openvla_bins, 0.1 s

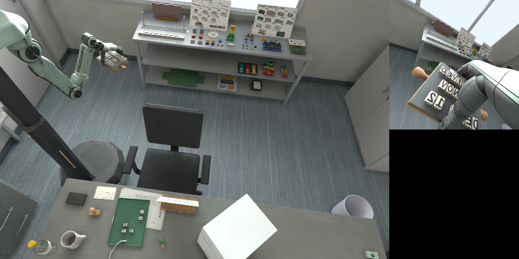R -597 -510 1693, -5 55 83, 62 -64 45, 115, tips 18 -21 143, 28 130 146, 6 130 148, -15 131 143. Base. Camera 1500, 5 -55 -84

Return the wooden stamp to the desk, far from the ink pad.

128 128 128 128 128 128 255 128 128 128 128 128 128 128 128 128 128 128 128 126 128 136
